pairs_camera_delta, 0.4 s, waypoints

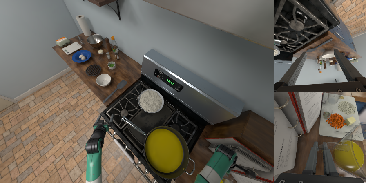R 538 487 549, 46 77 44, -69 62 -37, 13. L -228 183 672, -9 -32 94, -99 10 -6, 80. Base. Camera 841, 0 -47 -88

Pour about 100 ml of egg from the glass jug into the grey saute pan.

R: position x=-56 y=-84 z=-34 rotation rx=+11.4 ry=+3.0 rz=-12.5 grip=-13 | L: position x=+0 y=+0 z=+0 rotation rx=+0.0 ry=+0.1 rz=+0.0
